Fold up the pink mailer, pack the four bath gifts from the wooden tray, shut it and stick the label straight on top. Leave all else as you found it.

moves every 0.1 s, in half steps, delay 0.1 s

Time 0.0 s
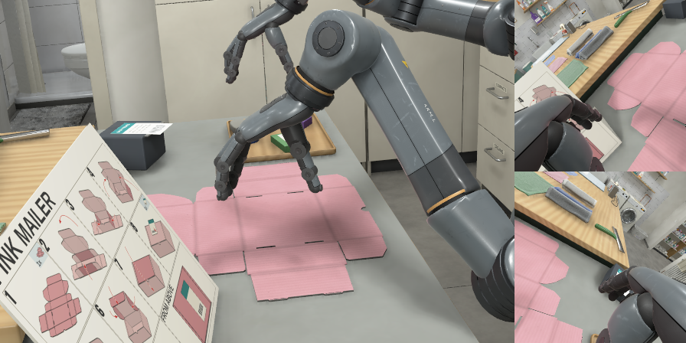C520 R498582607500600500402500519096t517487622i529606624m506607625r482607621e579565665 L502593494500600500598500481096t517513622i529394623m506393625r482393621e574612453

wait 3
Re501496501 Le506498500
hold
Re503492503 Le510494499
R500502500e504488504 Le513492499
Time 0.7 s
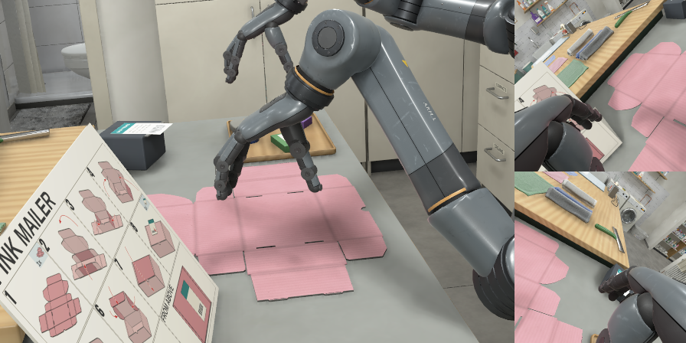C520 R498582607500600500402500519096t517487622i529606624m506607625r482607621e579564666 L502593494499600500598501481096t517513622i529394623m506393625r482393621e575612453

Re504486504 L500502500e516490499
Re504488504 Le517490501
Re504486504 Le518488499
Re504482504 Le520484498
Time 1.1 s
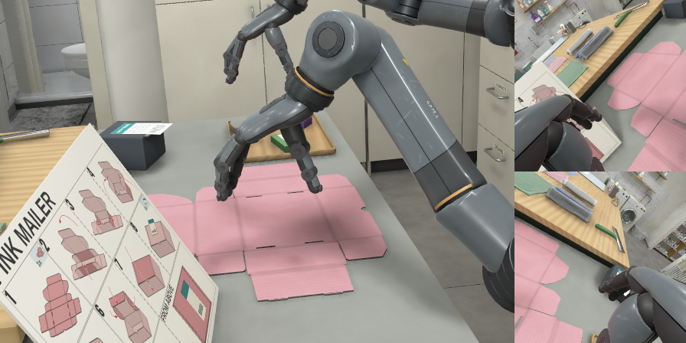C520 R498582607500600500402500519096t517487622i529606624m506607625r482607621e580561666 L502593494500600500598500481096t517513622i529394623m506393625r482393621e578609453

Re505482506 Le521484499
Re505480506 L503500500e523482501
Re505478506 Le525480501
Re505476506 Le525478501
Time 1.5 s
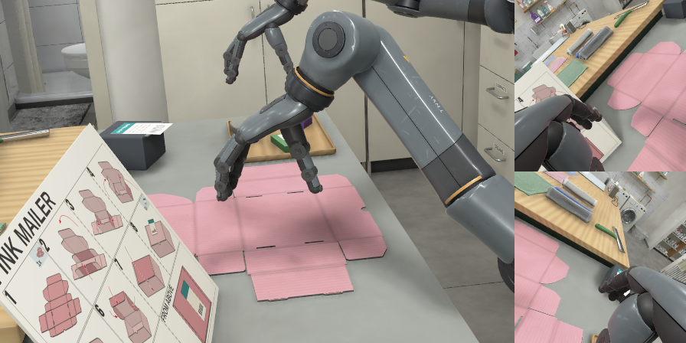C520 R498582607500600500402500519096t517487622i529606624m506607625r482607621e581557667 L502593494500600500598500481096t517513622i529394623m506393625r482393621e582606453

Re504476504 Le525476501
Re504476504 Le525476501
Re504478504 Le525474501
Re506476503 Le524474502
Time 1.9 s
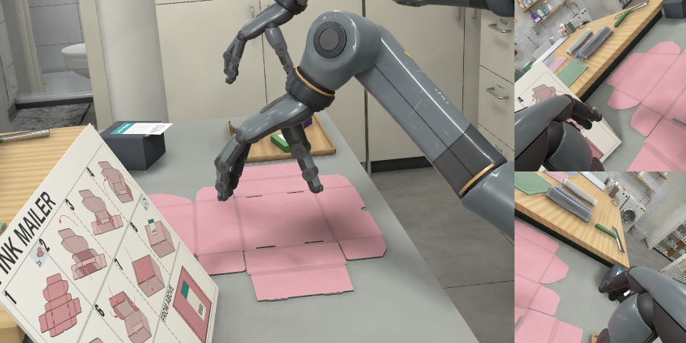C520 R498582607500600500402500519096t517487622i529606623m506607625r482607621e582552668 L502593494500600500598500481096t517513622i529394623m506393625r482393621e588600453

Re506476503 Le524474502
Re504476502 Le524472502
Re504476502 Le524472502
Re504474502 Le523472504
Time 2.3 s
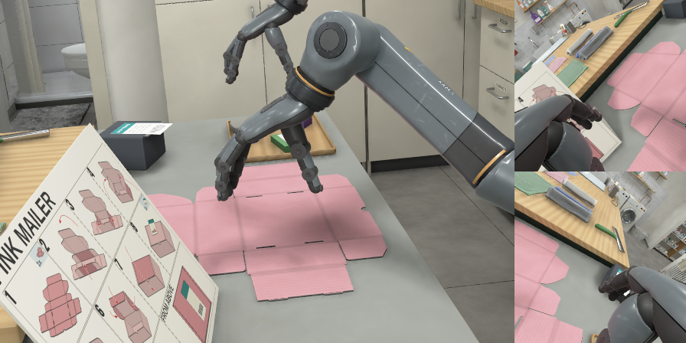C520 R498582607500600500402500519096t517487622i529606623m506607625r482607621e583546669 L502593494500600500598500481096t517513622i529394623m506393625r482393621e593594454

Re504476502 Le523470504
Re503476500 L501500501e523468504
Re503474500 Le523468504
R500500500e503474500 Le521468505
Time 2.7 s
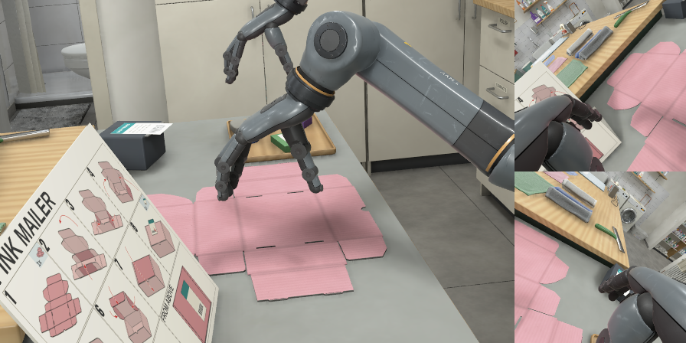C520 R498582607500600500402500519096t517487622i529606623m506607625r482607621e583541669 L502593494500600500598500481096t517513622i529394623m506393625r482393621e598587455

Re503474500 Le521468505
Re503474500 Le518468505
Re503476500 Le518468505
R500498500e501476499 Le518466505
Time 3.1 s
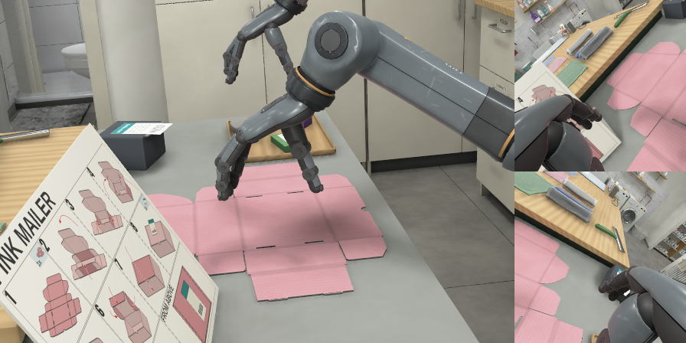C520 R498583607500600500402500519096t517487622i529606623m506607625r482607621e584535669 L502593494500600500598500481096t517513622i529394623m506393625r482393621e602580456

Re501476499 Le515468505
Re501480499 Le513474505
R500498500e501486499 Le510478505
Re501486499 L501498501e508482503
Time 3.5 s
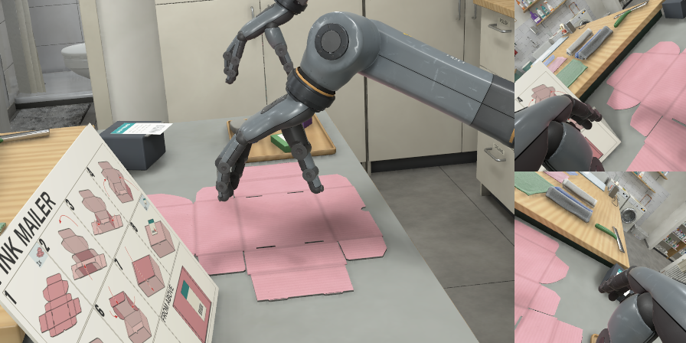C520 R498582607500600501402500519096t517487622i529606623m506607625r482607621e584530668 L502593494500600500598500481096t517513622i529394623m506393625r482393621e605573457

Re501488499 Le507484502
Re501490499 Le506486503
hold
Re500494500 Le503492500
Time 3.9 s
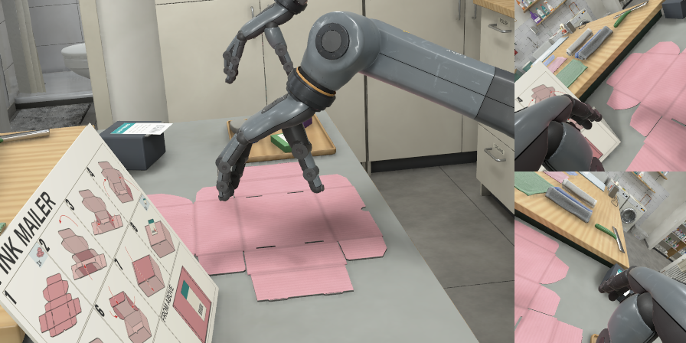C520 R498582607500600501402500519096t517487622i529606623m506607625r482607621e585527668 L502593494500600500598500482096t517513622i529394623m506393625r482393621e607570457

L500498500
hold
hold
hold
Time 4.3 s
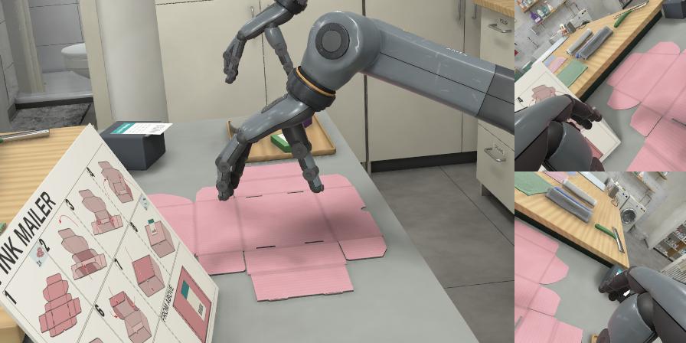C520 R499582607500600501402500519096t517487622i529606623m506607625r482607621e585527668 L502593494500600500598500482096t517513622i529394623m506393625r482393621e607569457

B500500501
R500498500 B502500511
B505500528
R497500497 L500500497 B508500546
R496500493 L499502493 B511501557
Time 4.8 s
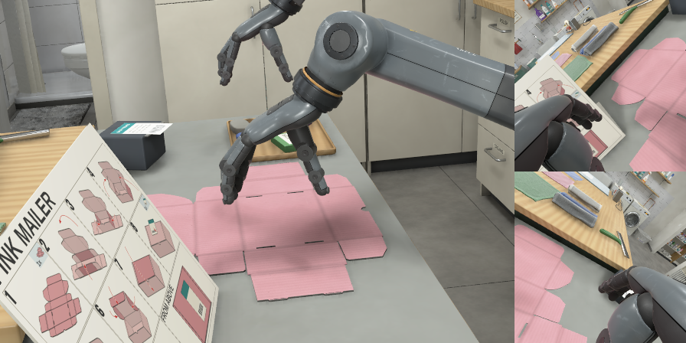C520 R495582600499600500401499514096t517487622i529606623m506607625r482607621e580527666 L505592487499600500599501487096t517513622i529394623m506393625r482393621e609569456

B511501560
B510501553
B508500539
R504498504 B504500521
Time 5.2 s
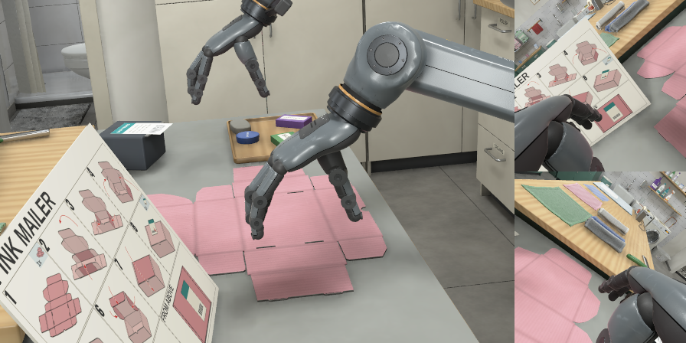C520 R484582574500600501400500496096t517487622i529606623m506607625r482607621e557527654 L513593464500600501600500504096t517513622i529394623m506393625r482393621e623568453

R503500506 L500498506
R503500506 L500498506
hold
hold
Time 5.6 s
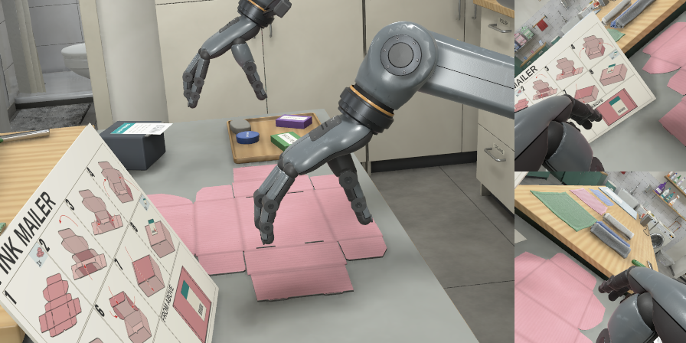C520 R484582572500600500400500494096t517487622i529606623m506607625r482607621e552527651 L515593463499600500600501506096t517513622i529394623m506393625r482393621e625569453

hold
hold
hold
hold
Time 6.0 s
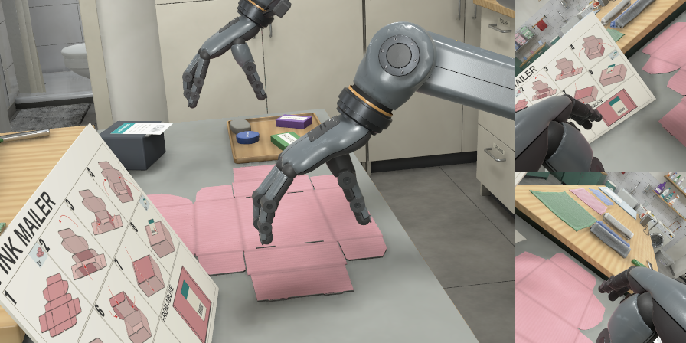C520 R484582572500600500400500494096t517487622i529606623m506607625r482607621e552527651 L515593463500600500600500506096t517513622i529394623m506393625r482393621e625569453

Lm500507500r500502500
Lm500533495r502520501
Lm500555474r504551488
Li500501500m500552458r505562459
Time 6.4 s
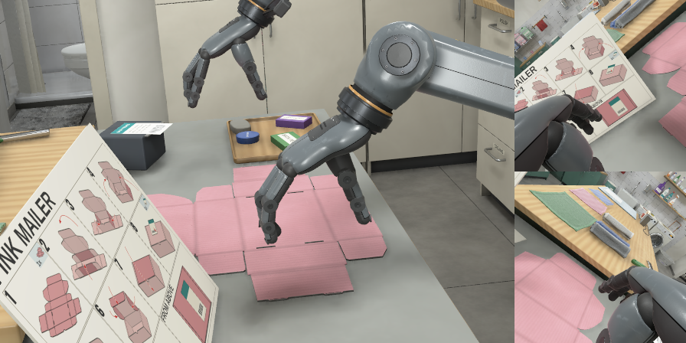C520 R484582572500600500400500494096t517487622i529606623m506607625r482607621e552527651 L515593463500600500600500506092t517513622i529394623m506414623r483405622e625569453

Lm500529461r503544450
Lm500510477r501517462
hold
Lm500501494r500501494
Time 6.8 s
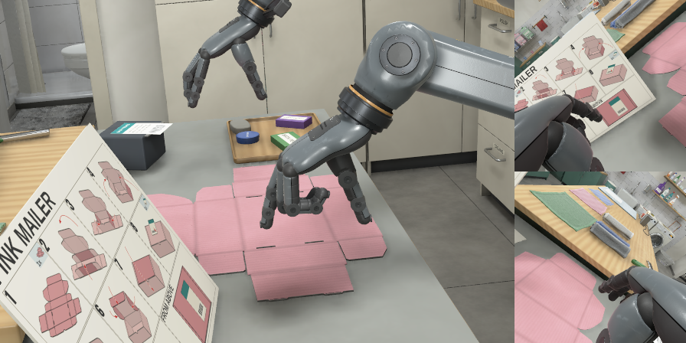C520 R484582572500600500400500494096t517487622i529606623m506607625r482607621e552527651 L515593463500600500600500506071t517513622i529395624m506456580r487460572e625569453

Lr500499496
R503502497499500499500
R509504492494498497500 Lr500499498
R515508484489496494500
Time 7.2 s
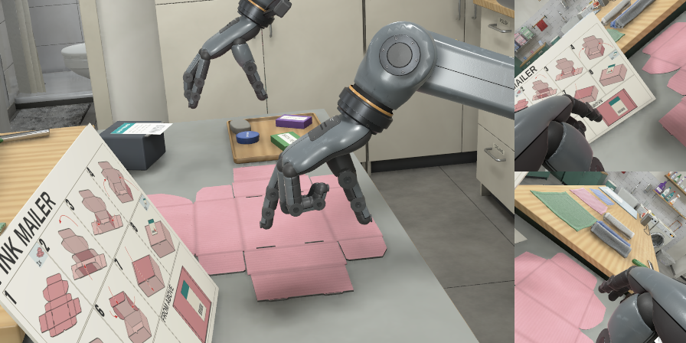C520 R484583571500600499400500494096t517487622i529606623m506607625r482607621e552527651 L515593463500600500600500506071t517513622i529395624m506456575r487460567e625569453

R522512474485496490500e503508500
R532516464479496487500e503506500
R540516455474496484500e506510503
R546512449468496480500e508518503
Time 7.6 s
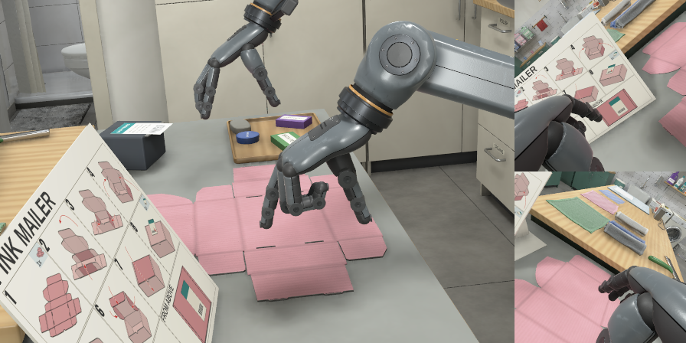C520 R490586564509599486401508490096t517487622i529606623m506607625r482607621e553528652 L515593463500600500600500506071t517513622i529395624m506456575r487460567e625568453

R551508444463496477500e511518506
R555500438454498474500e512518508
R555494435449502471500e515522508
R552482435446508468500e517526506
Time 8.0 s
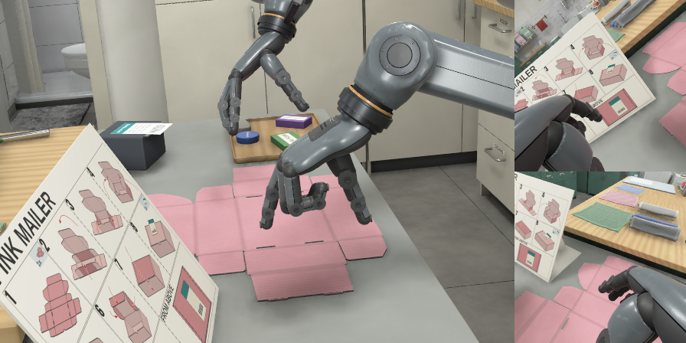C520 R502586550526587458404521484096t517487622i529606623m506607625r482607621e555532653 L515593463500600500600500506071t517513622i529395624m506456575r487460567e625569453

R546470438443514465500e518526508
R535460443439518464500e521528508
R517452454436526461500e524528511
R498448469435534457500e525530509
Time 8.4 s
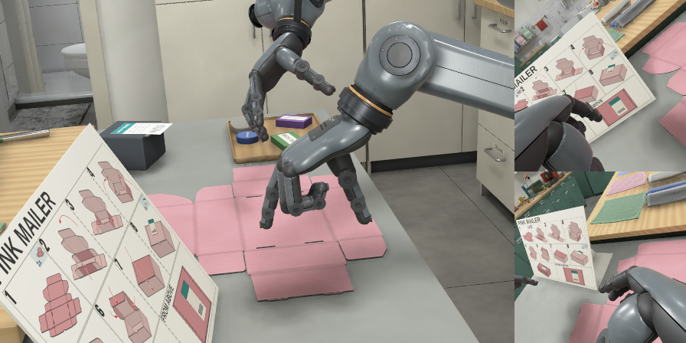C520 R511578535537551423409538481096t517487622i529606623m506607625r482607621e559537654 L515593463500600500600500506071t517513622i529395624m506456575r487460567e625568453

R476450486435542454500e528532509
R455460504437550452500e529532508
R437478526442558450500e532534508
R423502550448564444500e535534508
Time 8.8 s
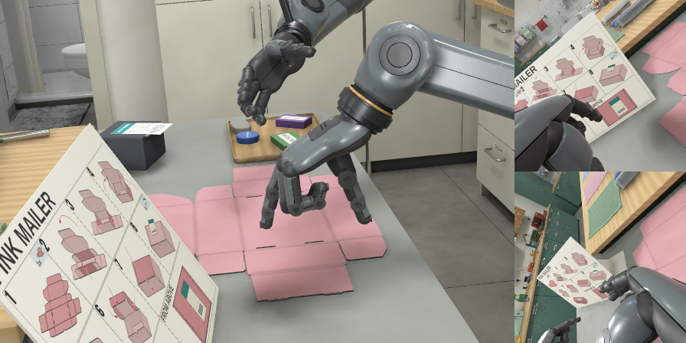C520 R504566533515498401421560487096t517487622i529606623m506607625r482607621e564543656 L515593463500600500600500506071t517513622i529395624m506456575r487460567e625569453

R415528571453570440500e534532507
R414544583455572438500e528526504
R416548583456568432500e517522498
R421542576451566430500e507516493
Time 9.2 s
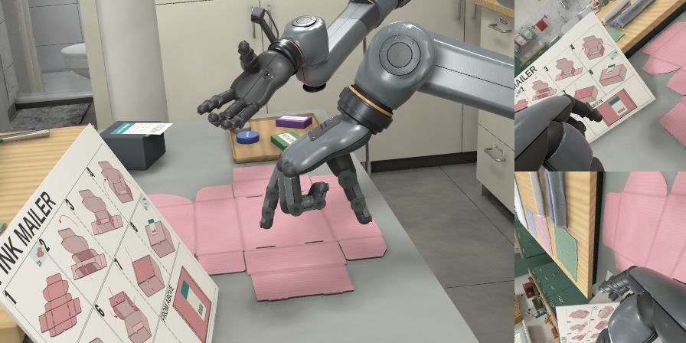C520 R484571549457470414451587494096t517487622i529606623m506607625r482607621e571550657 L515593463500600500600500506071t517513622i529395624m506456575r487460567e625569453

R434556573452564428500e502512490
R452572572453562426500e502512490
R474588566457560425500e502512490
R492596559459558424500e499510490
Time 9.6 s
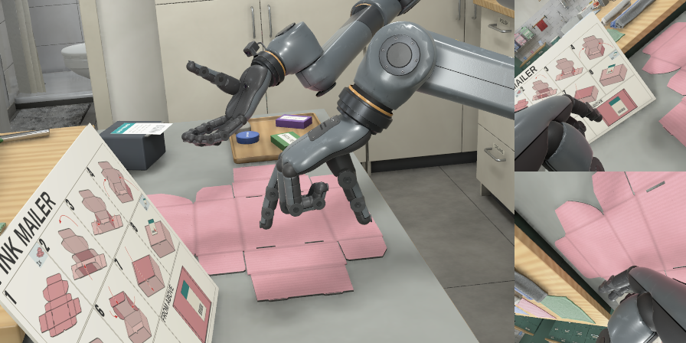C520 R470586566412483456495596473096t517487622i529606623m506607625r482607621e572553656 L515593463500600500600500506071t517513622i529395624m506456575r487460567e625569453

R501590551462558426500e495510486
R503576538461558429500e488508481
R505560526461556432500e482506478
R511550515463554434500
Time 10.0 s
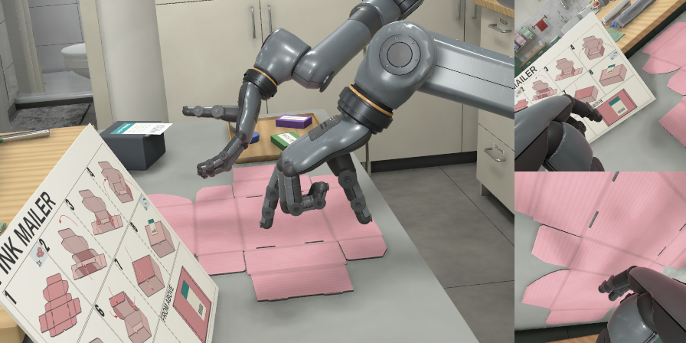C520 R469605578404528497524576440096t517487622i529606623m506607625r482607621e571555652 L515593463500600500600500506071t517513622i529395624m506456575r487460567e625569453

R523542501464550435500
R533534488468544437500
R539526480471538440500
R543518473471534442500
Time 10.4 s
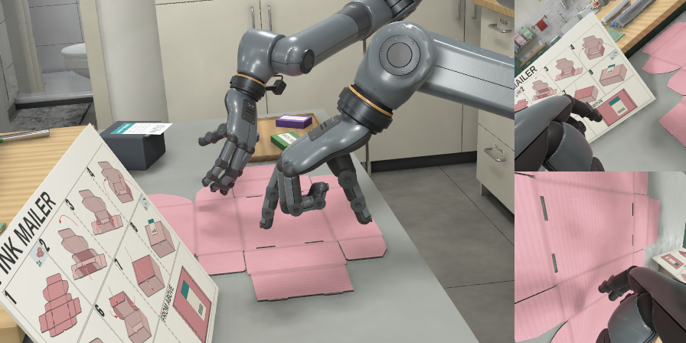C520 R476616578431571515526543414096t517487622i529606623m506607625r482607621e568557647 L515593463500600500600500506071t517513622i529395624m506456575r487460567e625569453

R545508466474530445500e484498482
R545500466478524450500e484496485
R542494466482520454500e488498484
R538490467484516460500e491500484
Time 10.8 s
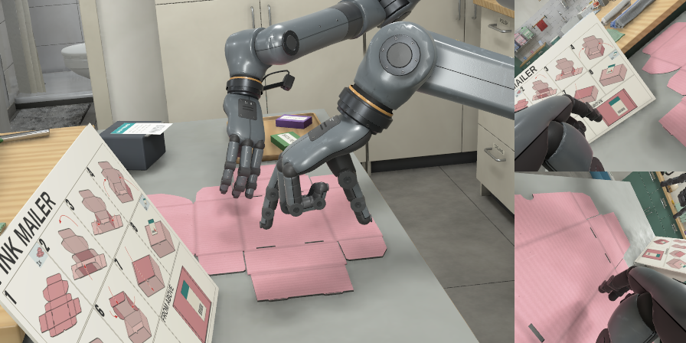C520 R488618571468594510518517403096t517487622i529606623m506607625r482607621e565557644 L515593463500600500600500506071t517513622i529395624m506456575r487460567e625569453

R534488471487512466500e491500487
R531488474488508470500e493500490
R523488481489508477500e495500491
R516490485492506483500e497500494
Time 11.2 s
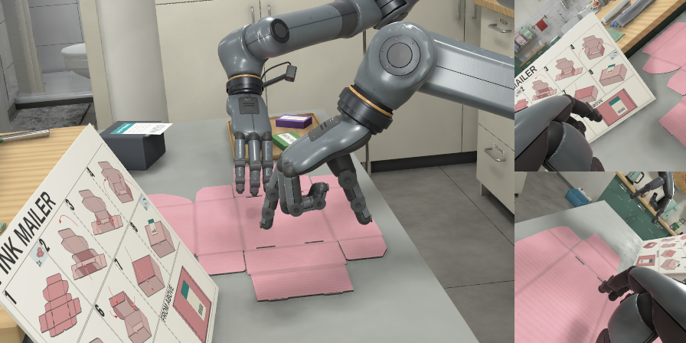C520 R496616564493600503512503401096t517487622i529606623m506607625r482607621e563557641 L515593463500600500600500506071t517513622i529395624m506456575r487460567e625569453

R512494489495502488500
hold
R501498499
hold
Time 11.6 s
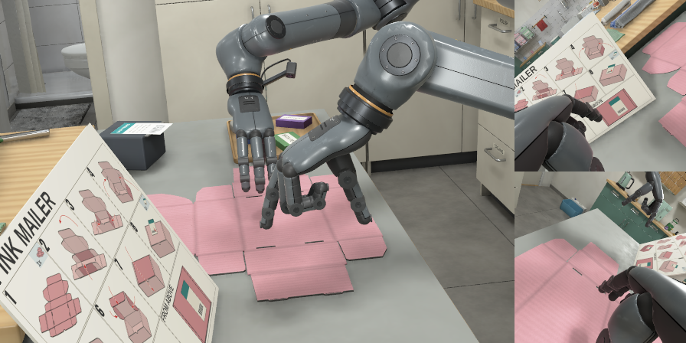C520 R498615562500600500510500400096t517487622i529606623m506607625r482607621e562557640 L515593463500600500600500506071t517513622i529395624m506456575r487460567e625569453

hold
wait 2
R500520503501500499500 L507512510499522499500t500495501i499510501
R500540506 L514524517499542496500t500490502i499515501
R500552506 L516530520499550493500t500490501i499515497
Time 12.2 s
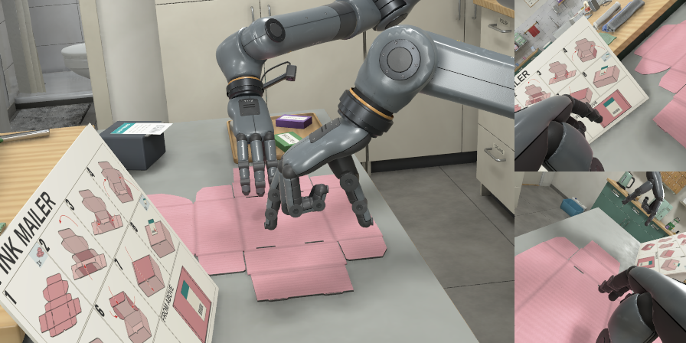C520 R498618563500600500510500400096t517487622i529606623m506607625r482607621e562557639 L516595464500600499600499495065t517510623i528401624m506456575r487460567e626568452

R501556507 L516530523499552493500t500488500i499513490
R501546504 L516530523497552494500t500489494i499513485
R501534501 L516528523499552496500t500487488i499511488
R500526500 L518526522500552494500t500488485i500504494
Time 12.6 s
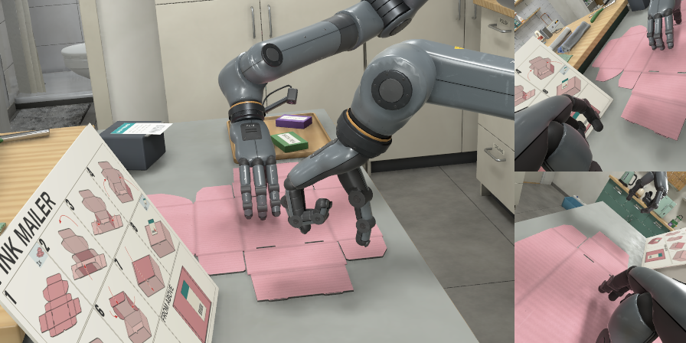C520 R498628564501600500510500400096t517487622i529606623m506607625r482607621e563560636 L519601469504600496590494457040t517495621i527421612m506456575r487460567e626563446

R500522500 L515524519499546493500t500490490i500499500
R500512500500502500500 L508516512499528496500t500495500i499506498m500500499r500500499
Lt500501499i500502499m500499500r500501500
Lt500499498m500500501
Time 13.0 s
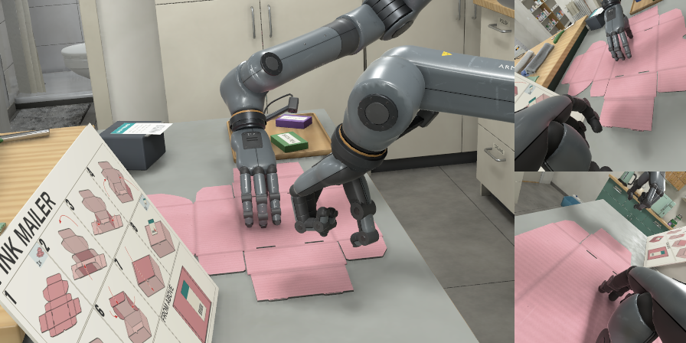C520 R498632564500600499509499400096t517487622i529606623m506607624r482607621e564561635 L522605472506600494574491434026t517484611i526426609m506456574r487460566e623559443

Lt501491495i500505498m500500498r500500498
Lt500500499i500499501m500501500r500499500
Lt500500499
R506504497 L501506504500510500500m500500501r500500501
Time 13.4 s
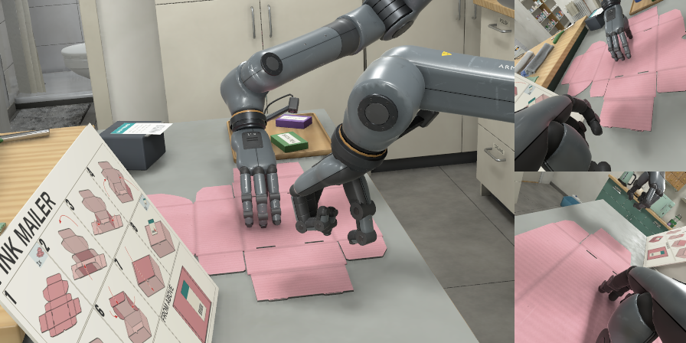C520 R498632564500600499509499400096t517487622i529606623m506607624r482607621e564561635 L522605472506600494575491434022t518481608i526428608m506457574r487460566e623559443

R519504491 L505518512501530501500t500501500
R530504485 L507526516503542500500
R535504484503502500500 L506528519503546500500e476502501
R535504484m500501501 L508528520504548502500e473504503
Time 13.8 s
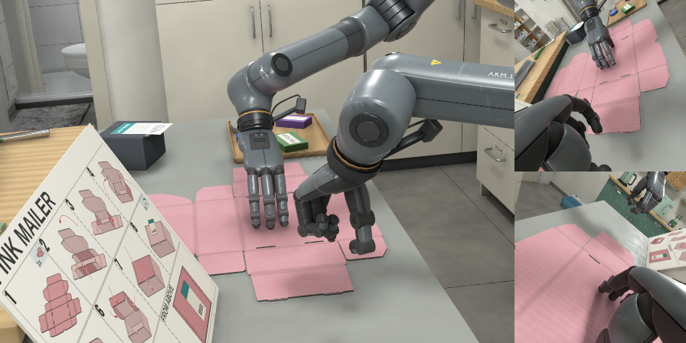C520 R502632562500600499509500400096t517487622i529606623m506607624r482607621e565562636 L523610475504600494557492418025t517482608i527425609m506456575r487460566e620558442

R536504486501502499500 L508528520504548502500e473502503
R535504484 L509532519507546502500e472504505
R535504484501502499500 L508538517513544502500e474510510
R535504484m500499500 L507538513517538503500
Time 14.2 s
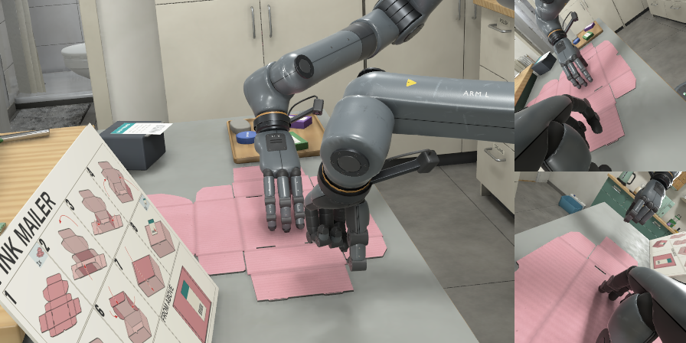C520 R509632558500600499507499400096t517487622i529606623m506608625r482607621e569564638 L525617480501600497524497403025t517482608i527425609m506456575r487460566e615559443

R535504484 L505534512521528502500
R526504490 L504524507518518502500
R514504495 L503512503
Rm500499500 L500502500
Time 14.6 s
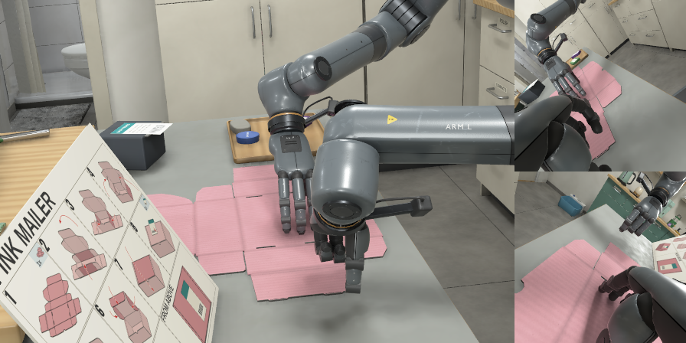C520 R514632555500600499506499400096t517487622i529606623m506607625r482607621e572566640 L526623482499599511506511401025t517482608i527425609m506456575r487460566e610562446

R504504502501500499500
hold
R503496500 L491498503499500501500
R503480500 L476494509494500503500
R494464508503500500500 L461492517488498505500
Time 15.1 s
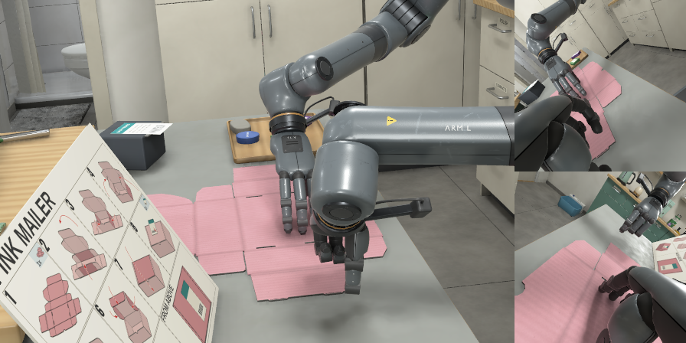C520 R515631555500600500506500400096t517487622i529606623m506607624r482607621e573566640 L525623482499599510506510401025t517482608i527425609m506456575r487460566e610562446

R485458525504500499500 L453490522487498507500
R470464544506498500500 L445486526486498508500
R455478564508498500500 L437486529483498511500
R448490579508500500500 L430486530480498511500
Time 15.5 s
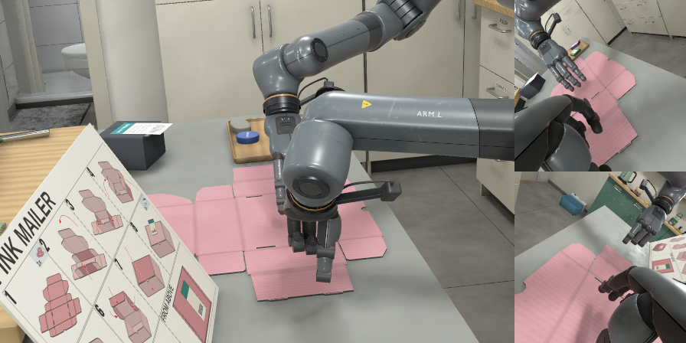C520 R512623560500600502506502400096t517487622i529606623m506607625r482607621e571562643 L515621486495600501507501400025t517482608i527425609m506456575r487460566e602562449

R443494583508498500500 L428484531480498511500
R442494584511498500500 L432488530483498511500
R443494583511498500500 L435496527484498509500
R443492583510498502500 L441506522490500507500
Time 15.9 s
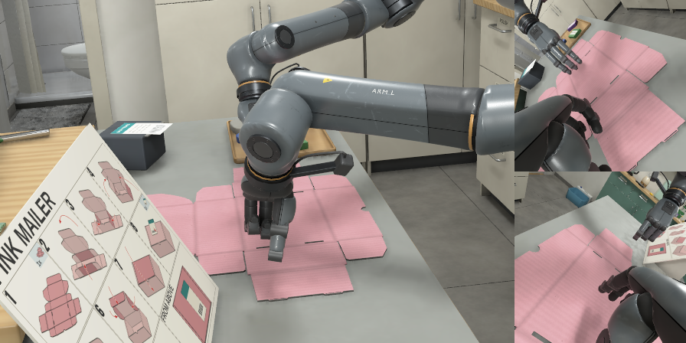C520 R499622579500600510507510401096t517487622i529606623m506607625r482607621e567557647 L499618493487598487509488401025t517482608i527425609m506456575r487460566e589562454

R443492583510500502500 L451518515496500504500
R443494583511500500500 L463528510497500503500
R443494583511498500500 L473530506
R443492580511498503500 L484528504
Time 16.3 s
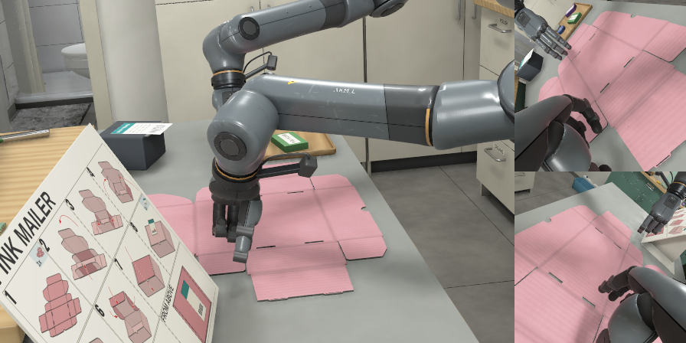C520 R487620598499599517508517402096t517487622i529606623m506607625r482607621e562551646 L488622496485597482509483402025t517482608i527425609m506456575r487460566e579561461

R446492577511500503500 L496524501
R457502565510500502500 L500522500
R469516546 L500522500
R482528528506498500500 L500520500
